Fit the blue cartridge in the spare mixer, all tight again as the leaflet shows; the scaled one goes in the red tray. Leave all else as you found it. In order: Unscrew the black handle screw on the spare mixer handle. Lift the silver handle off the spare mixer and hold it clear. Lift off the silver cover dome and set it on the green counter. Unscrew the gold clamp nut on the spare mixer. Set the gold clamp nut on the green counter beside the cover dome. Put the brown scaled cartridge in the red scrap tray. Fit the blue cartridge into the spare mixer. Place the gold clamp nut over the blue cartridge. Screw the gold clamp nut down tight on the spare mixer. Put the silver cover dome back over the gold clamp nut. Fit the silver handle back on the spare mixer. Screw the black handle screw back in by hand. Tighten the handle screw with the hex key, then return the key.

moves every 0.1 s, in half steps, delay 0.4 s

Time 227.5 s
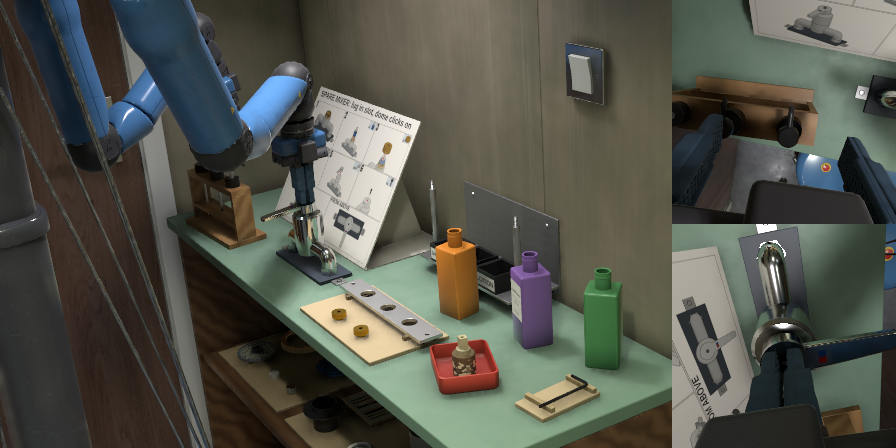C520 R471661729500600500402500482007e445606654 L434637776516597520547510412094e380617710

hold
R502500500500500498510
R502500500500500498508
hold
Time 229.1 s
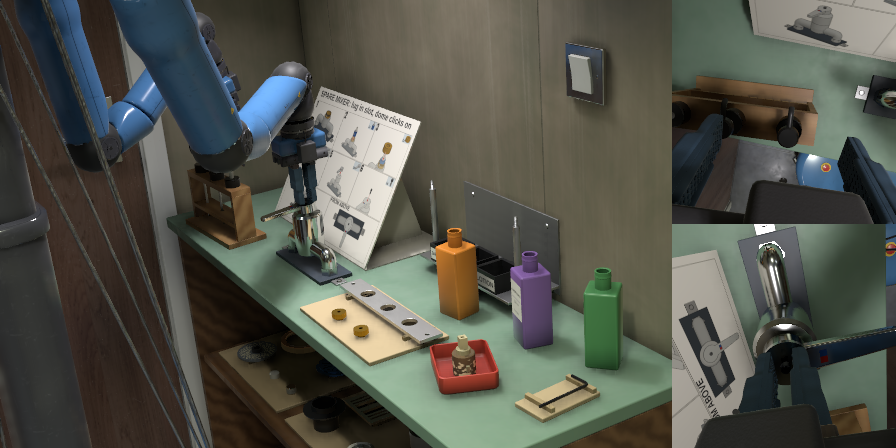C520 R471661729500600500427500431015e445606653 L434637776516597520547510412094e380617710

R500500500500390500500
R500498500500390500500
R500498500500390500500
R500500500500390500500
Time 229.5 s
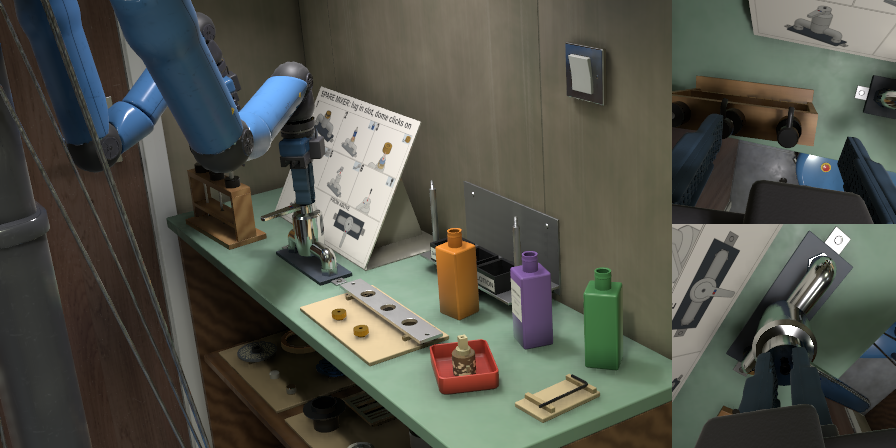C520 R471661729500600500502500400015e445606653 L434637776516597520547510412094e380617710

R500500500500390500500
R500500498500392500500
R500500498500392500500
R500500500498390500500
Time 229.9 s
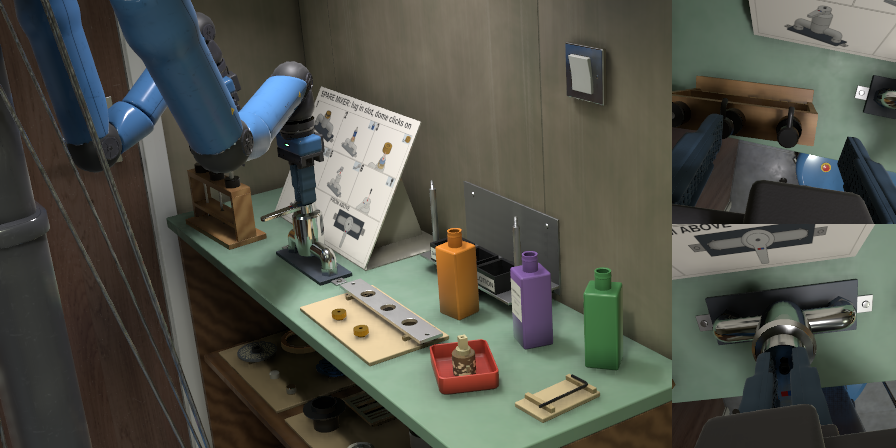C520 R471661729500600500568500427015e445606653 L434637776516597520547510412094e380617710

R500500500500390500500
R498498500500390500500
R498498500500390500500
R500500500500390500500
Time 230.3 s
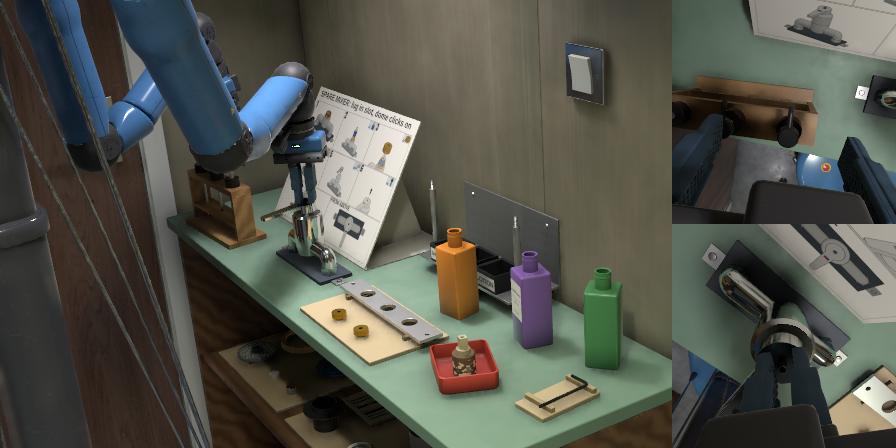C520 R471661729500600500599500511015e445606653 L434637776516597520547510412094e380617710

R500500500500390500500
R500500500500390500500
R500500500500392500500
R500500500500392500500
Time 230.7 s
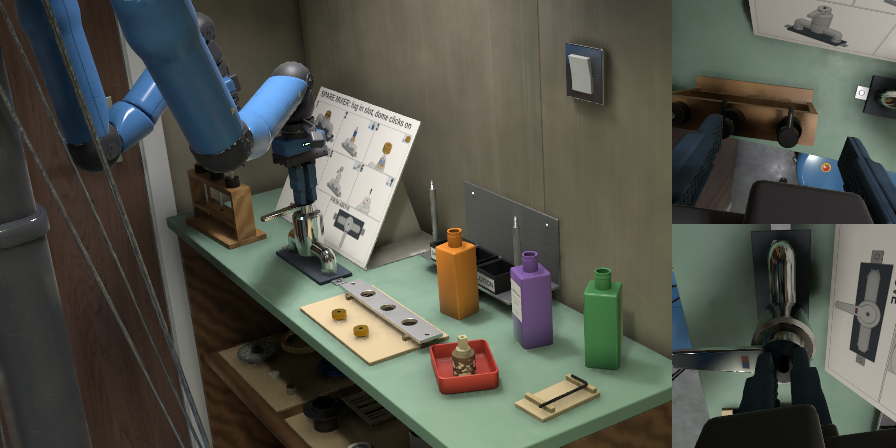C520 R471661729500600500566500575015e445606653 L434637776516597520547510412094e380617710

R500498500500390500500
R500498500500390500500
R498500500500390500500
R500500500500414500500
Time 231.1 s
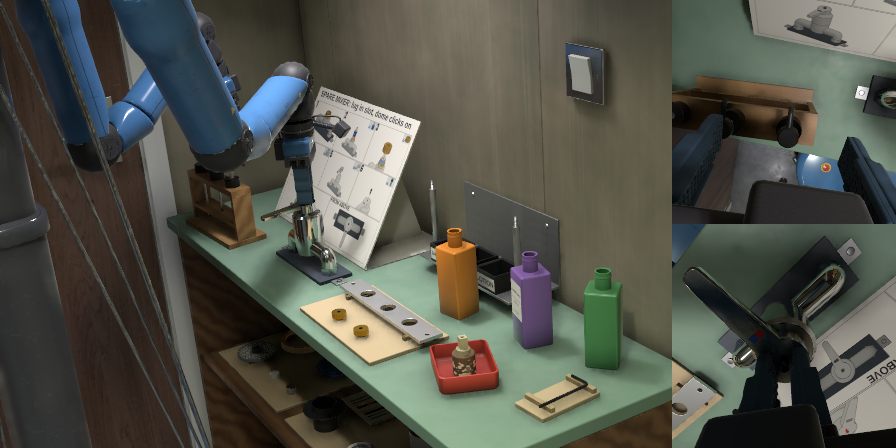C520 R471661729500600500479500598015e445606654 L434637776516597520547510412094e380617710

R500500500500460500500
hold
hold
R500500500500500500485
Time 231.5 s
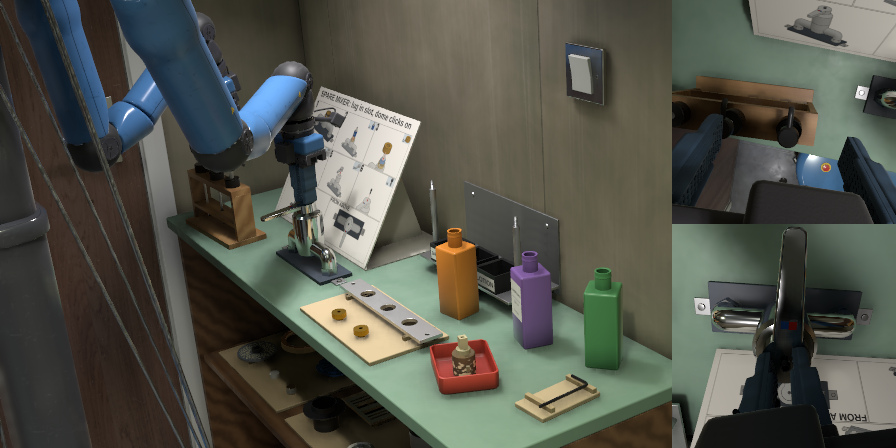C520 R471661729500600500421501561015e445606654 L434637776516597520547510412094e380617710

hold
hold
hold
hold
hold
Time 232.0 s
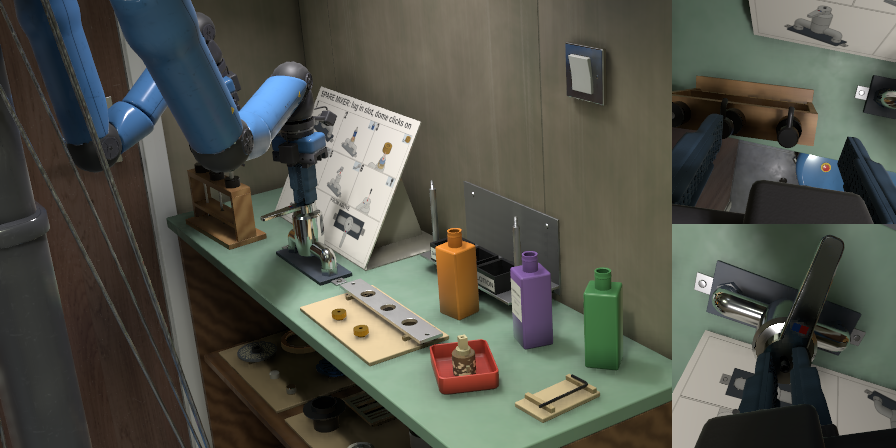C520 R471661729500600500415501553015e445606654 L434637776516597520547510412094e380617710

R500500498500524500500
R500500498502568500500
R500500498500600500500
R500500498500610500500
R500500500500610500500
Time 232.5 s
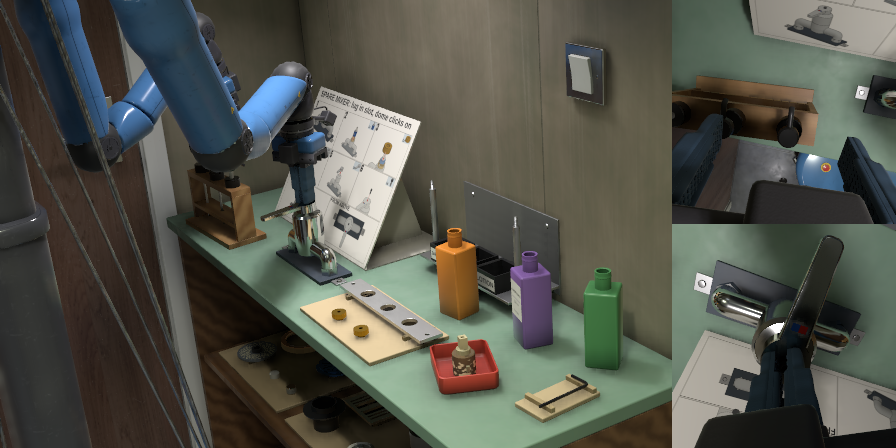C520 R471661729500600500416501555007e445606654 L434637776516597520547510412094e380617710

R500498500500610500500
R500498500500610500500
R500498500500610500500
R500498500500608500500
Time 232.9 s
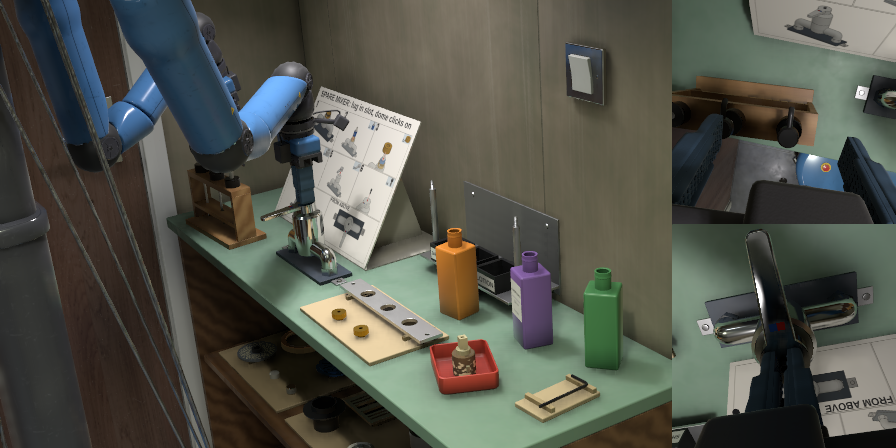C520 R471661729500600500475500597007e445606653 L434637776516597520547510412094e380617710

R500498500500608500500
R500498500500610500500
R500498502500610500500
R500498502500610500500
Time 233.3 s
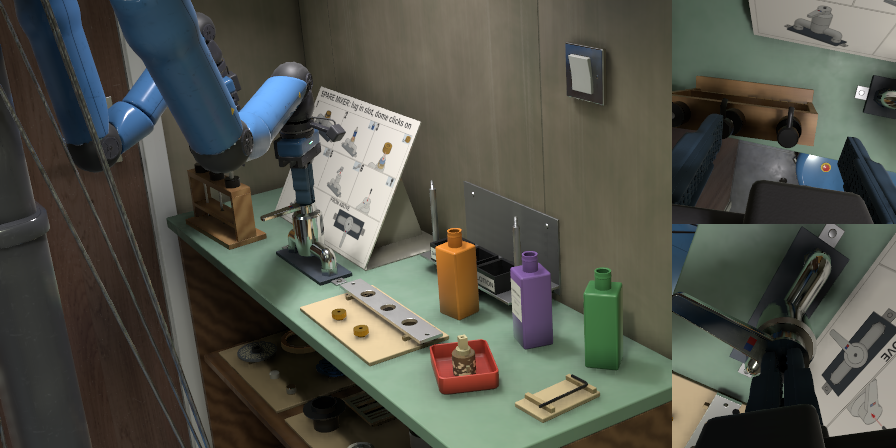C520 R471661729500600500555500584007e445606653 L434637776516597520547510412094e380617710

R502498502500610500500
R502498502500610500500
R502498502500610498500
R502498502500610498500
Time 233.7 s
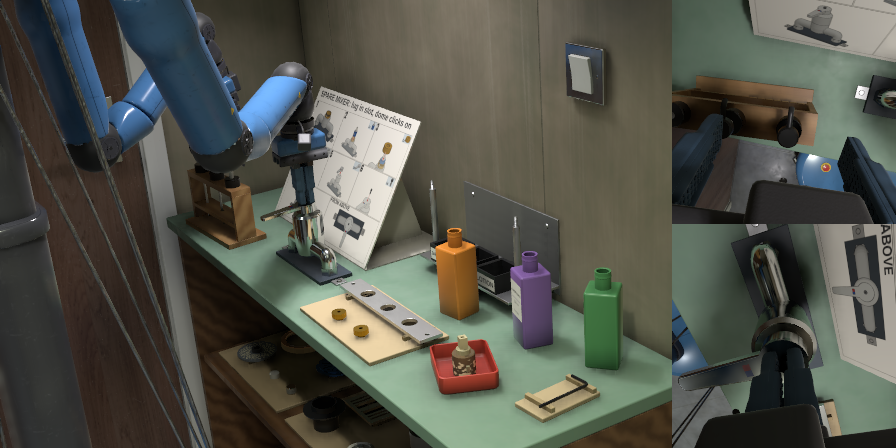C520 R471661729500600500600500506007e445606653 L434637776516597520547510412094e380617710

R502498502502610498500
R502498500502610498500
R502498500502610500500
R502498500500610500500
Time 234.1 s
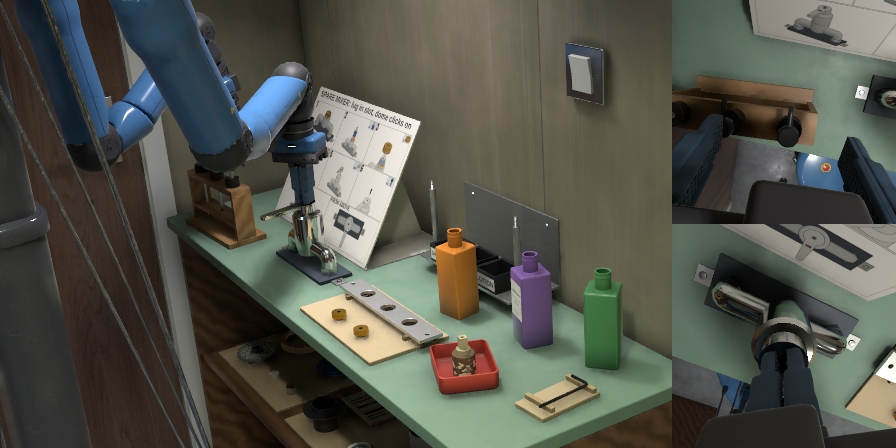C520 R471661729500600499571499430007e445606654 L434637776516597520547510412094e380617710

R502498500500610500500
R502498500500608498500
R502498500500610498500
R502498500500610500500
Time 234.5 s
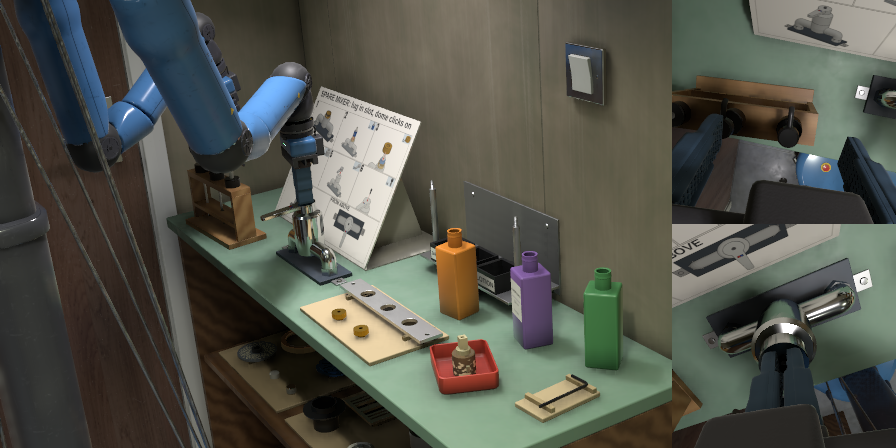C520 R471661729500600500507500400007e445606653 L434637776516597520547510412094e380617710

R502498500500610500500
R502498498500610498500
R502498498500610498500
R502498498500584500500
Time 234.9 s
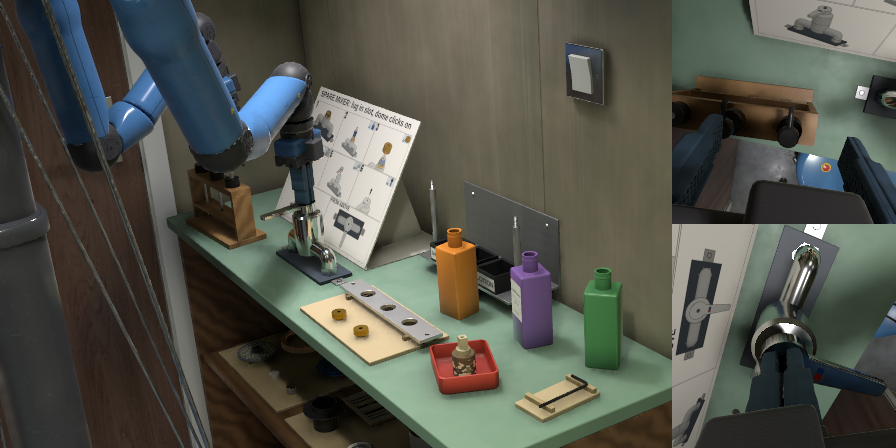C520 R471661729500600500431500428007e445606654 L434637776516597520547510412094e380617710

R502498498500540500500
hold
hold
R502498498500500500510
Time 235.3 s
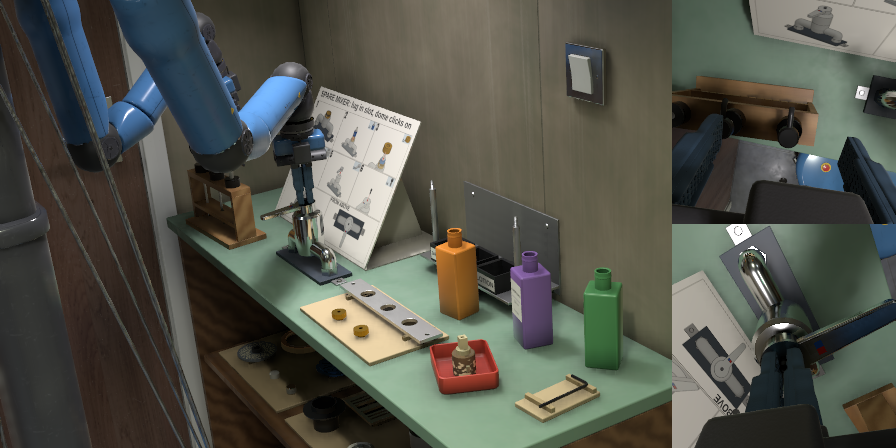C520 R471661729500600500400500500007e445606653 L434637776516597520547510412094e380617710

R502498498500500500508
hold
hold
hold
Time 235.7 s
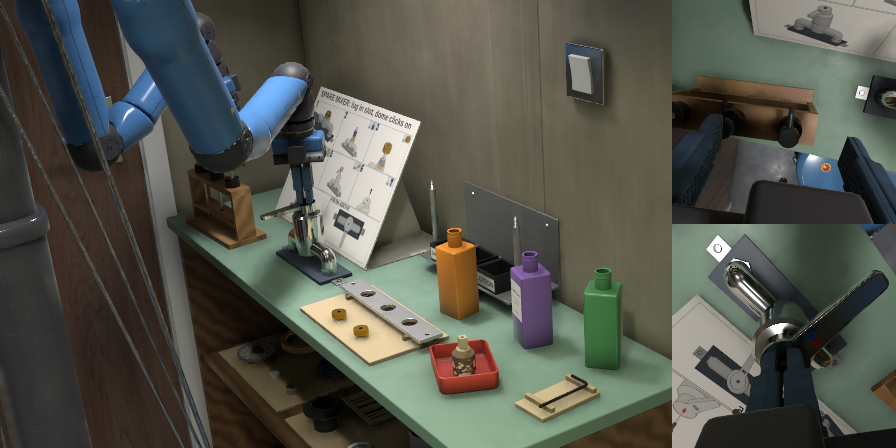C520 R471661729500600500401500511007e445606653 L434637776516597520547510412094e380617710

hold
R498500500500490498500
R498500500500452498500
R498500500500412500500
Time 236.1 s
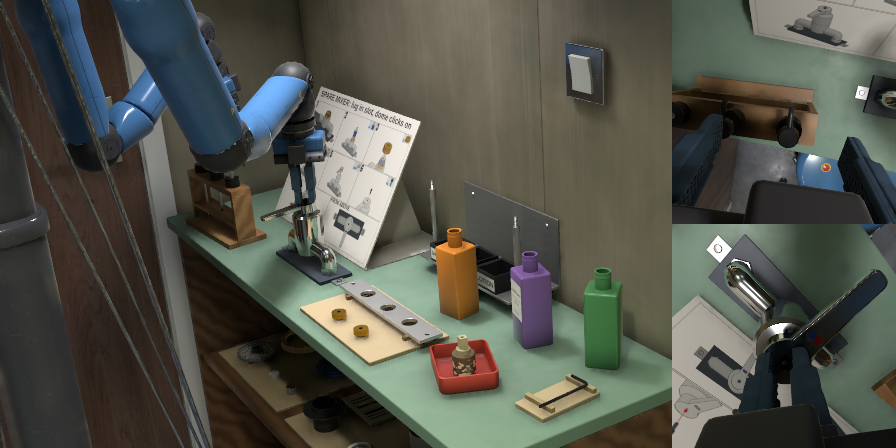C520 R471661729500600500401500511015e445606653 L434637776516597520547510412094e380617710

R500500500498394500500
R500500500498392500500
R500500500500390500500
R500500500500390500500
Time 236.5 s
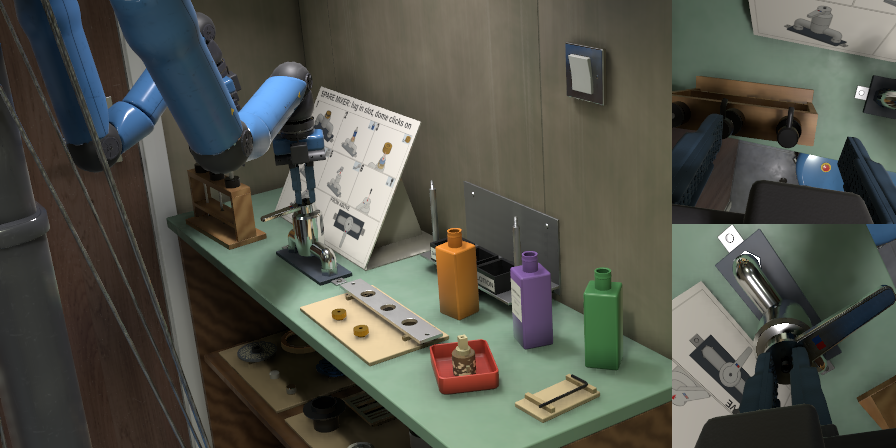C520 R471661729500600500406500466015e445606653 L434637776516597520547510412094e380617710

R500500500500390500500
R498498500500390502500
R500498498500390500500
R500500500500390500500
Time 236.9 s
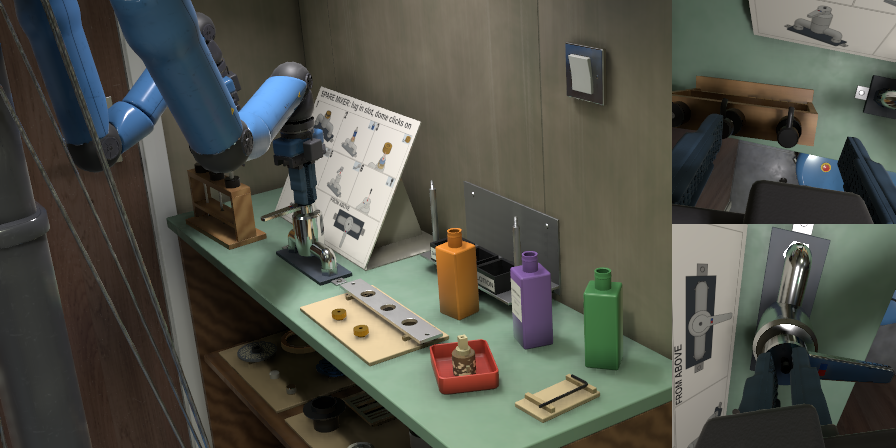C520 R471661729501600500452500412015e445606653 L434637776516597520547510412094e380617710

R500500500498392500500
R500500500500390500500
R500500500500390500500
R500500500500390500500
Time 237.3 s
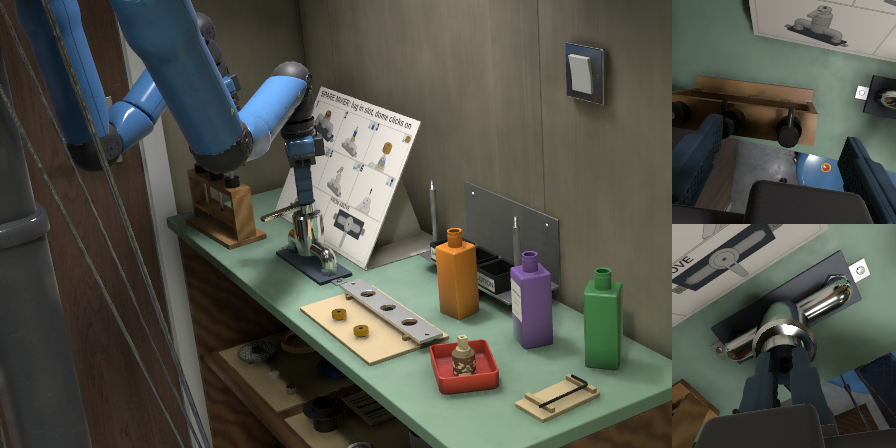C520 R471661729500600500533500406015e445606653 L434637776516597520547510412094e380617710

R500498500500390500500
R500498500500390500500
R500500500500392500500
R500500500500392500500
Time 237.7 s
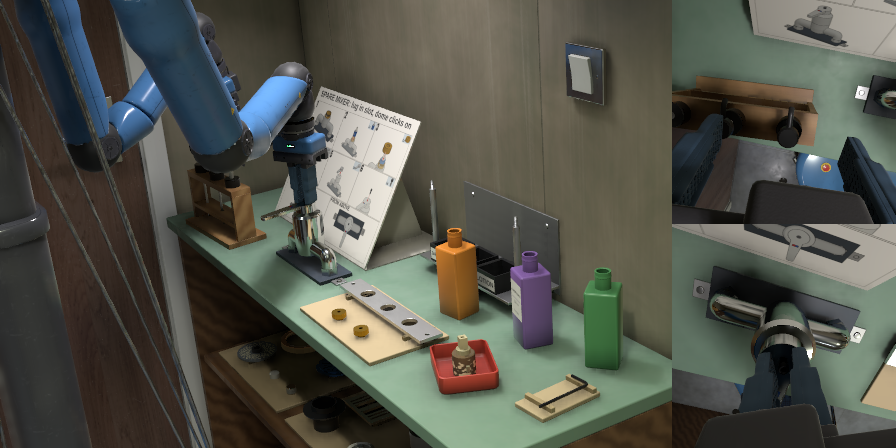C520 R471661729500600500596500471015e445606653 L434637776516597520547510412094e380617710

R500500500500390500500
R500500500500390500500
R500498500500390500500
R500498500500390498500
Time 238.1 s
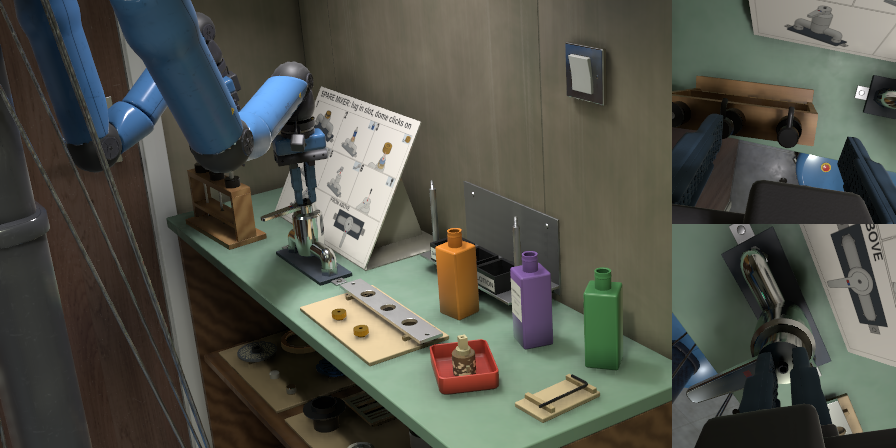C520 R471661729500600500591500541015e445606653 L434637776516597520547510412094e380617710

R500500500500390498500
R498500498500390500500
R498500498500392500500
R500500500500392500500
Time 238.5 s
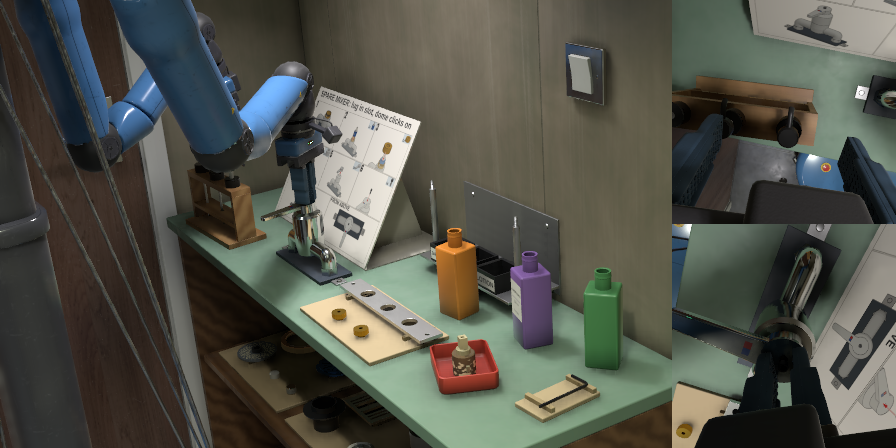C520 R471661729500600500530500595015e445606654 L434637776516597520547510412094e380617710

R500500500500390500500
R500500500500396500500
R500500500500436500500
hold
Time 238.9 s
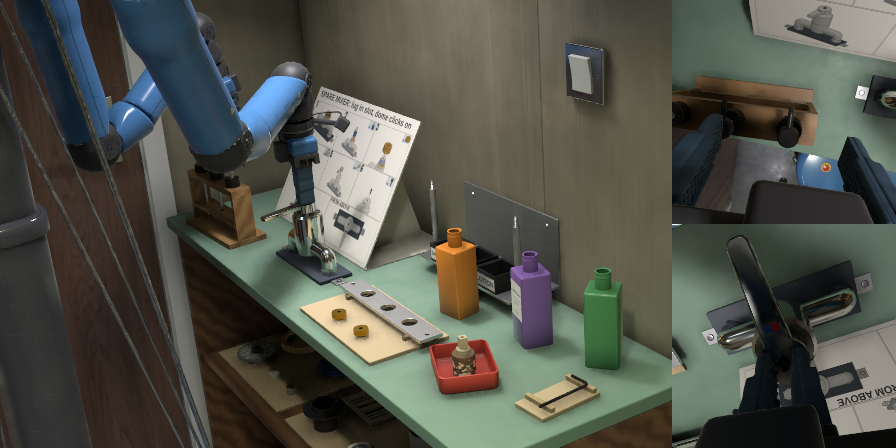C520 R471661729500600500450500587015e445606653 L434637776516597520547510412094e380617710

R500498500500498500500
R500498500500500500485
hold
hold
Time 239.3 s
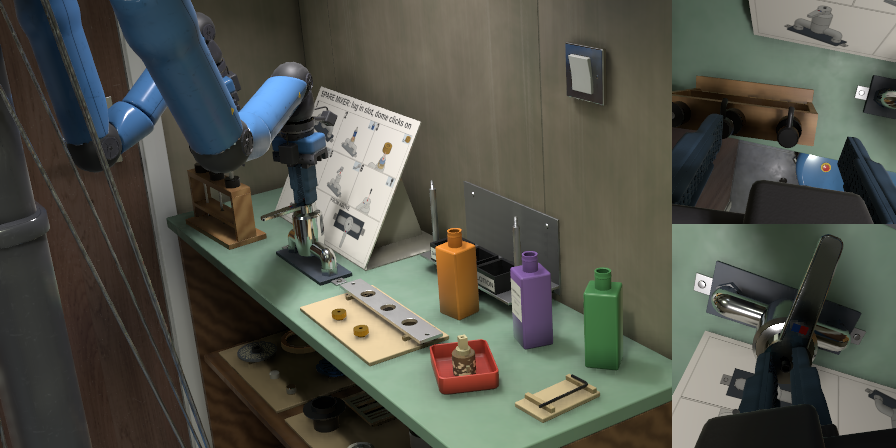C520 R471661729500600500415500553015e445606653 L434637776516597520547510412094e380617710

hold
R500500498500508500500
R500500498500546500500
R500500498500588500500
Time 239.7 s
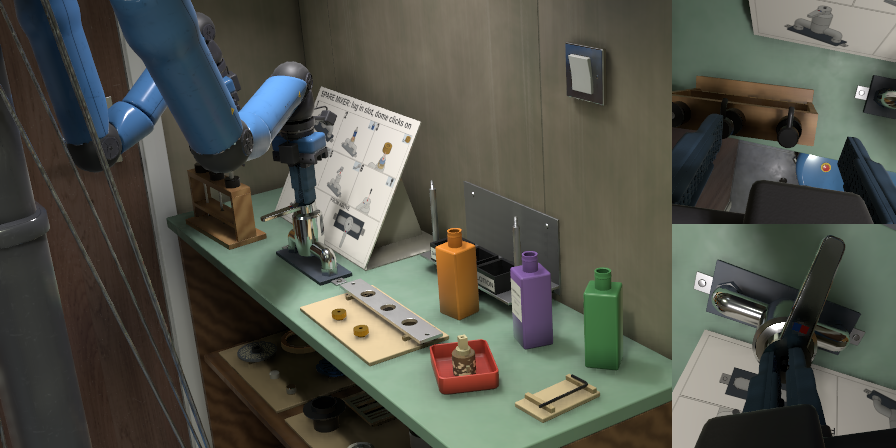C520 R471661729500600500415500552007e445606653 L434637776516597520547510412094e380617710

R500500498500606500500
R500500498500608500500
R500500500500610500500
R500500500500610500500
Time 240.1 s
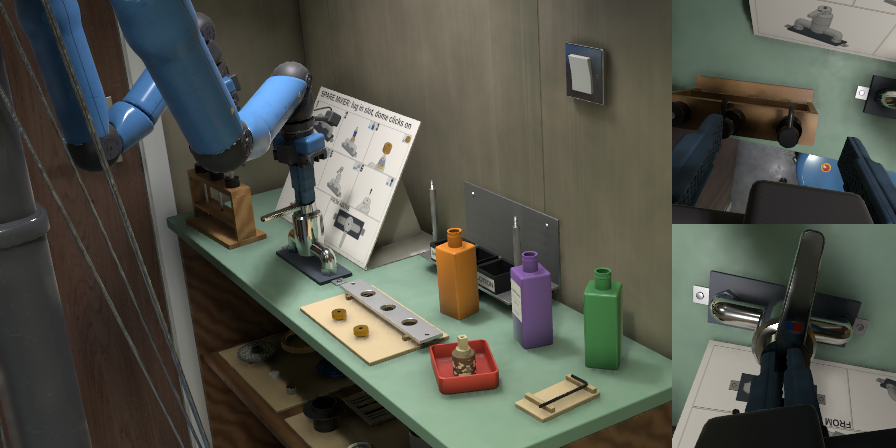C520 R471661729500600500438500578007e445606653 L434637776516597520547510412094e380617710

R500500500500608500500
R500500500500608500500
R500500500500610500500
R500500500500610500500
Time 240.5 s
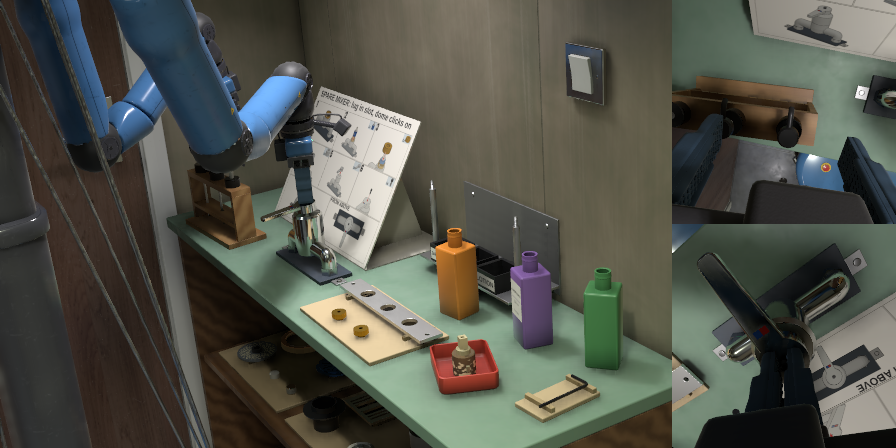C520 R471661729500600500516500599007e445606653 L434637776516597520547510412094e380617710

R500500500500610500500
R500500502500610500500
R500500502500610500500
R502500502502610500500
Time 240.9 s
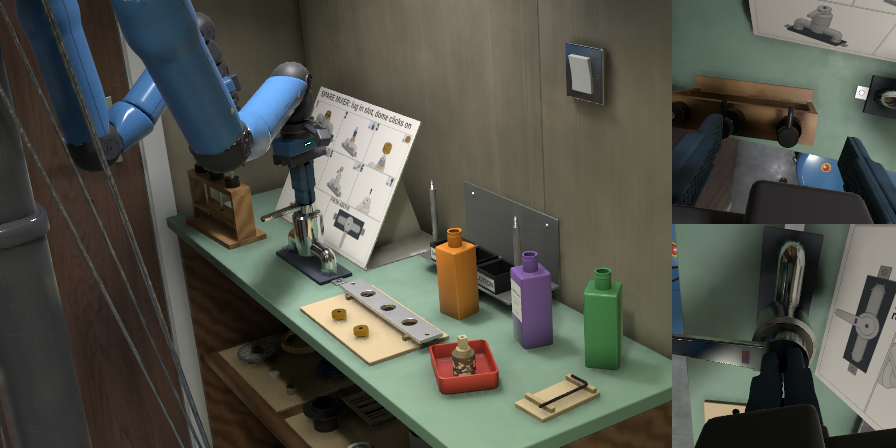C520 R471661729500600500584500555007e445606653 L434637776516597520547510412094e380617710

R502500502502610500500
R502500502500610500500
R502500502500610500500
R502500502500610498500
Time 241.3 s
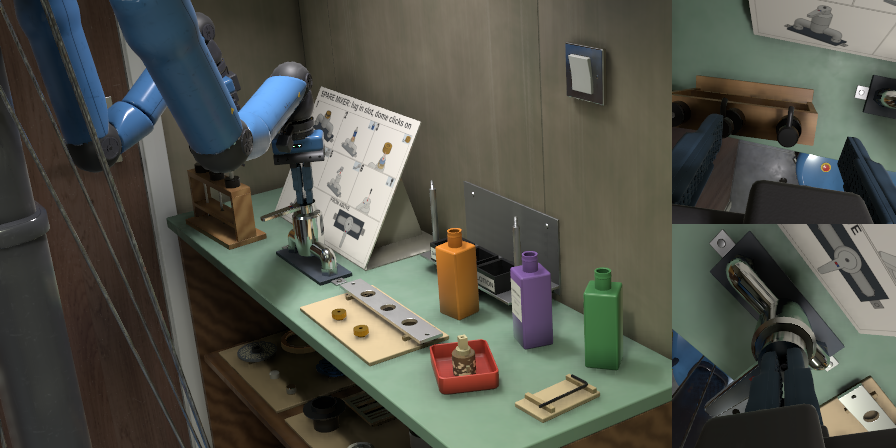C520 R471661729500600500597500475007e445606653 L434637776516597520547510412094e380617710

R502500500500610498500
R502500500502610500500
R504500500502610500500
R504498500500608500500
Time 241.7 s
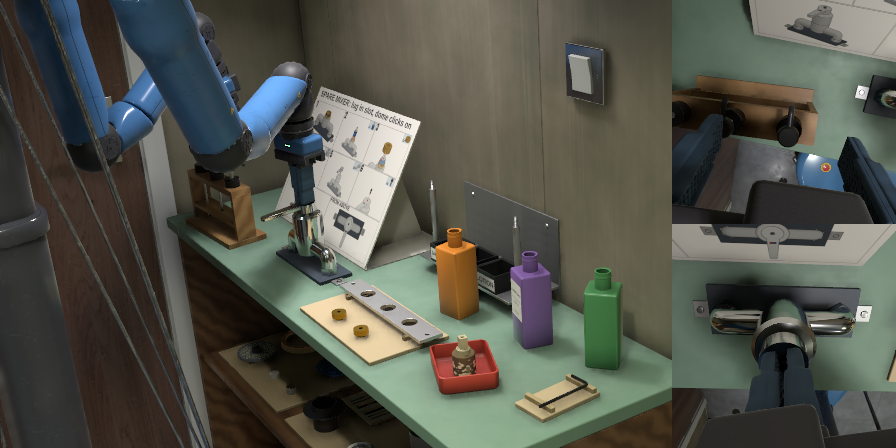C520 R471661729500600500547500412007e445606654 L434637776516597520547510412094e380617710

R504498500500608498500
R502498500500610498500
R502498500500610498500
R502498498500610500500
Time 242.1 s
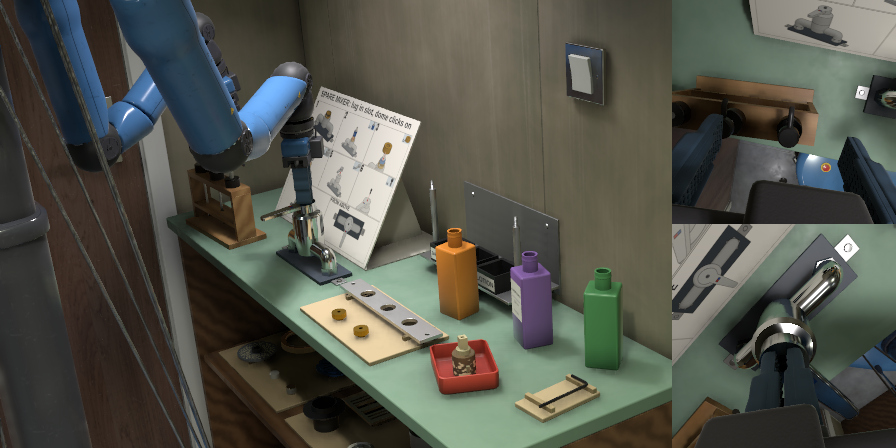C520 R471661729500600500466500406007e445606653 L434637776516597520547510412094e380617710

R502498498500610500500
R502498498500602500500
R502498498500564498500
R502498498500524498500
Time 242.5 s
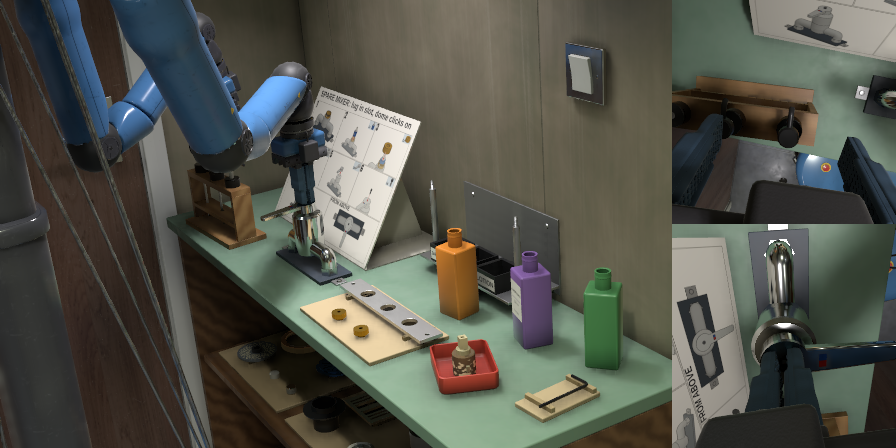C520 R471661729500600500408500461007e445606653 L434637776516597520547510412094e380617710

hold
hold
R502498498500498500510
R502498498500498500508
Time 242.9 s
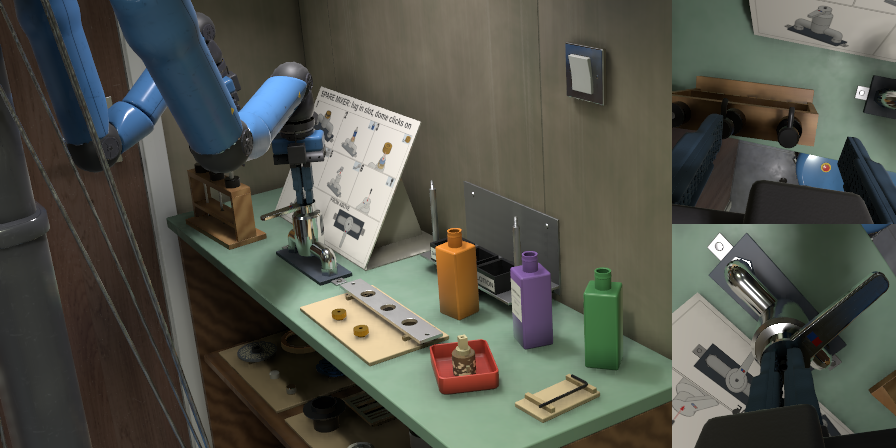C520 R471661729500600500401500510007e445606653 L434637776516597520547510412094e380617710

hold
hold
R500500500500492500500
R498500500500454500500
R498500500500412500500
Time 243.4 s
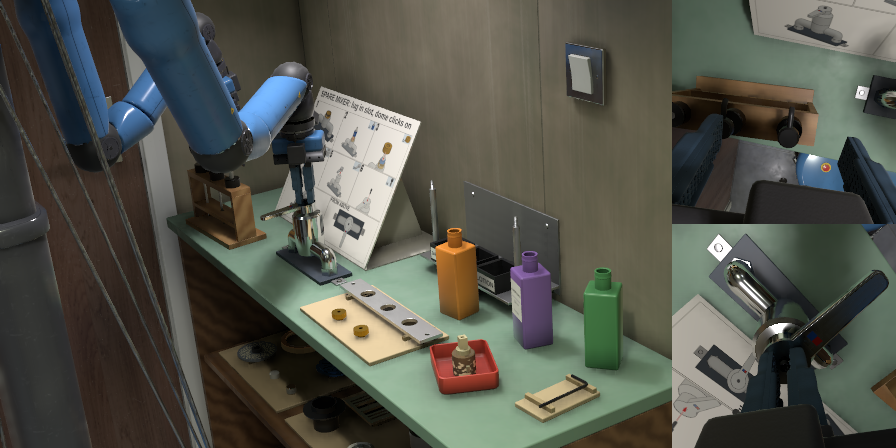C520 R471661729500600500401500510017e445606653 L434637776516597520547510412094e380617710

R498500500498394500500
R500500500498390500500
R500500500500390500500
R500500500500390500500
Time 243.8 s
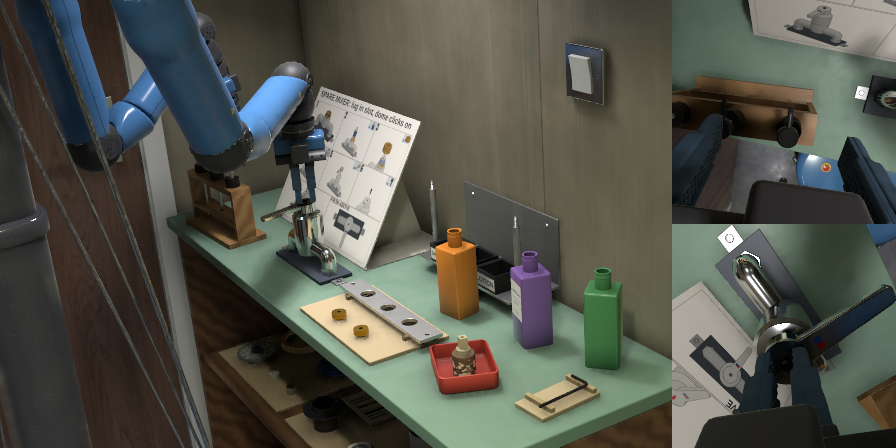C520 R471661729500600500406500466015e445606653 L434637776516597520547510412094e380617710

R500500500500390500500
R500498500500390500500
R500498498500390500500
R500500498500390500500
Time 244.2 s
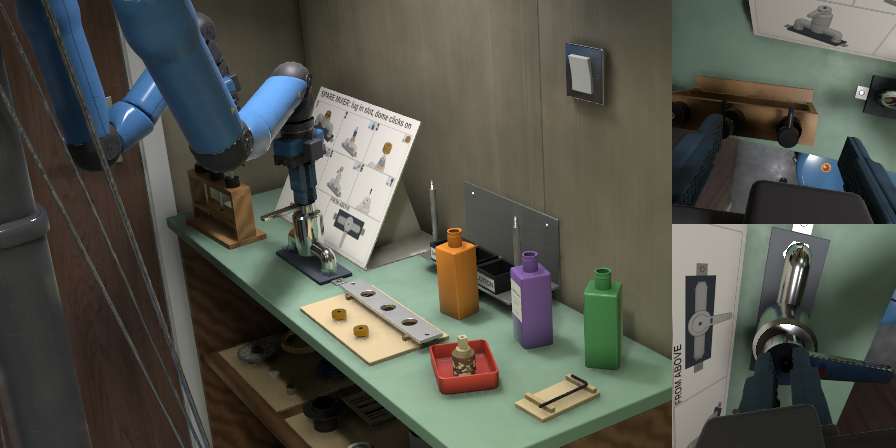C520 R471661729501600500452500412015e445606653 L434637776516597520547510412094e380617710

R500500500500390500500
R500500500498392500500
R500500500498392500500
R500500500500390500500
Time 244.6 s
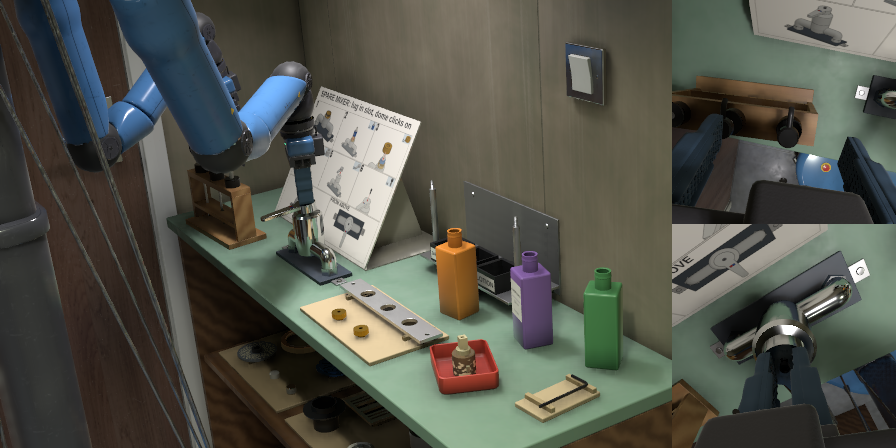C520 R471661729501600500543500410015e445606653 L434637776516597520547510412094e380617710

R500500500500390500500
R498498500500390500500
R498498500500390500500
R500500500500390500500
